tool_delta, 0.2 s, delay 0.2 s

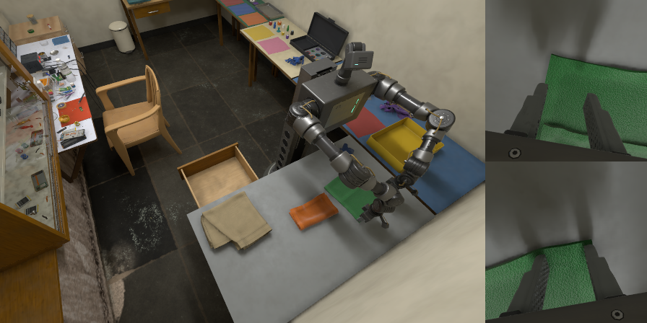R 684 1262 482, -6 99 9, -82 0 -58, 40. L 831 1206 614, -5 100 8, -82 0 -57, 40. Base. Camera 2038, 1 83 56, 100 -1 0

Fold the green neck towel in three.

R500500501 L520498504500499500500 B500500500
